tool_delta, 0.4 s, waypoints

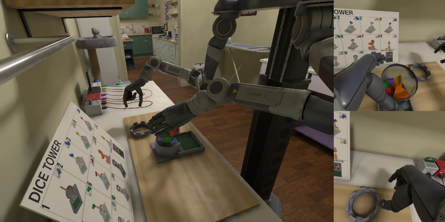R -188 369 800, 1 90 -44, -100 -1 -5, 34, tips 15 13 124, 15 81 126, 6 43 74, -10 40 66, -21 39 59. L -11 336 566, -26 76 60, 91 0 41, 96, tips 15 23 117, 21 -117 117, 4 -118 119, -13 -117 115, -27 -111 98. Base. Camera 502, -2 46 89, 100 4 0

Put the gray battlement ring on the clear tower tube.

R516484533519486455501t500500500m500500500r500500500l500500499 L451467444514499484500t500500500i500500500m500500500r500499499l499497497 B500500500
